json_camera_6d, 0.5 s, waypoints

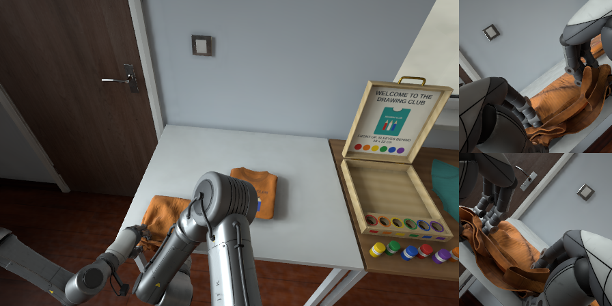R -169 319 868, -2 28 96, -10 -96 27, 15, tips 16 36 133, 25 67 135, 6 69 134, -11 66 131. L -290 306 872, 15 31 94, -30 92 -26, 15, tips 16 -35 133, 24 -64 134, 6 -69 135, -12 -64 132. Base. Camera 863, 4 -72 -70
{"right": {"position": [-0.169, 0.319, 0.868], "rotation": [-0.994, 0.095, -0.048, -0.105, -0.956, 0.274], "gripper": 0.015, "thumb": [0.016, 0.036, 0.133], "index": [0.025, 0.067, 0.135], "middle": [0.006, 0.069, 0.134], "ring": [-0.011, 0.066, 0.131]}, "left": {"position": [-0.290, 0.306, 0.872], "rotation": [0.941, 0.244, -0.234, -0.303, 0.918, -0.258], "gripper": 0.015, "thumb": [0.016, -0.035, 0.133], "index": [0.024, -0.064, 0.134], "middle": [0.006, -0.069, 0.135], "ring": [-0.012, -0.064, 0.132]}, "base": [0.000, 0.000, 0.000]}

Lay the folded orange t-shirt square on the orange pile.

{"right": {"position": [-0.168, 0.314, 0.867], "rotation": [-0.994, 0.080, -0.070, -0.101, -0.918, 0.382], "gripper": 0.018, "thumb": [0.016, 0.033, 0.133], "index": [0.025, 0.067, 0.135], "middle": [0.006, 0.069, 0.135], "ring": [-0.011, 0.064, 0.131]}, "left": {"position": [-0.291, 0.302, 0.872], "rotation": [0.942, 0.225, -0.250, -0.307, 0.879, -0.364], "gripper": 0.017, "thumb": [0.015, -0.034, 0.134], "index": [0.025, -0.064, 0.135], "middle": [0.006, -0.069, 0.135], "ring": [-0.012, -0.061, 0.132]}, "base": [0.000, 0.000, 0.000]}
